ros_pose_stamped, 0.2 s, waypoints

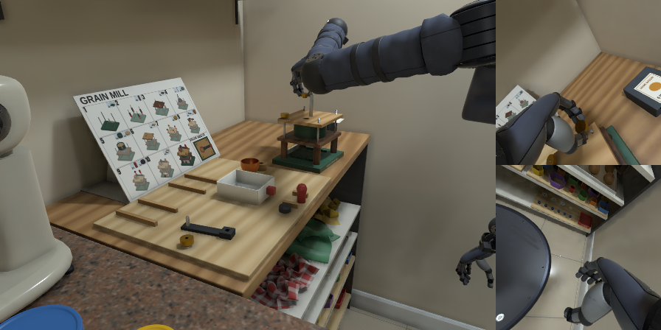R 96 -290 488, -37 0 -93, 93 0 -37, 60, tips 15 9 125, 21 84 126, 4 85 125, -12 85 122, -28 87 109. L 643 14 1112, -1 0 -100, -99 -17 1, 19, tips 15 -29 124, 24 -62 125, 7 -64 125, -11 -43 56, -22 -42 51. Camera -155 956 1308, 71 -61 -35, -65 -76 -1
right_pose: {position: {x: 0.0957, y: -0.2901, z: 0.4877}, orientation: {x: -0.695, y: -0.694, z: 0.133, w: 0.135}}
right_gripper: {position: 0.0603}
right_thumb: {thumb_x: 0.0150, thumb_y: 0.0092, thumb_z: 0.1245}
right_index: {index_x: 0.0210, index_y: 0.0844, index_z: 0.1257}
right_middle: {middle_x: 0.0041, middle_y: 0.0847, middle_z: 0.1254}
right_ring: {ring_x: -0.0124, ring_y: 0.0849, ring_z: 0.1217}
right_little: {little_x: -0.0275, little_y: 0.0867, little_z: 0.1094}
left_pose: {position: {x: 0.6430, y: 0.0135, z: 1.1117}, orientation: {x: 0.765, y: -0.644, z: -0.003, w: 0.001}}
left_gripper: {position: 0.0192}
left_thumb: {thumb_x: 0.0153, thumb_y: -0.0290, thumb_z: 0.1239}
left_index: {index_x: 0.0237, index_y: -0.0623, index_z: 0.1253}
left_middle: {middle_x: 0.0068, middle_y: -0.0640, middle_z: 0.1254}
left_ring: {ring_x: -0.0105, ring_y: -0.0427, ring_z: 0.0559}
left_little: {little_x: -0.0221, little_y: -0.0420, little_z: 0.0506}

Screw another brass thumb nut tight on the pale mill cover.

right_pose: {position: {x: 0.0958, y: -0.2903, z: 0.4876}, orientation: {x: -0.695, y: -0.694, z: 0.133, w: 0.135}}
right_gripper: {position: 0.0601}
right_thumb: {thumb_x: 0.0152, thumb_y: 0.0090, thumb_z: 0.1245}
right_index: {index_x: 0.0210, index_y: 0.0837, index_z: 0.1256}
right_middle: {middle_x: 0.0040, middle_y: 0.0842, middle_z: 0.1254}
right_ring: {ring_x: -0.0125, ring_y: 0.0854, ring_z: 0.1217}
right_little: {little_x: -0.0275, little_y: 0.0865, little_z: 0.1094}
left_pose: {position: {x: 0.6431, y: 0.0133, z: 1.1105}, orientation: {x: 0.765, y: -0.644, z: -0.003, w: 0.001}}
left_gripper: {position: 0.0043}
left_thumb: {thumb_x: 0.0162, thumb_y: -0.0450, thumb_z: 0.1190}
left_index: {index_x: 0.0228, index_y: -0.0541, index_z: 0.1224}
left_middle: {middle_x: 0.0063, middle_y: -0.0547, middle_z: 0.1219}
left_ring: {ring_x: -0.0108, ring_y: -0.0430, ring_z: 0.0557}
left_little: {little_x: -0.0213, little_y: -0.0412, little_z: 0.0513}
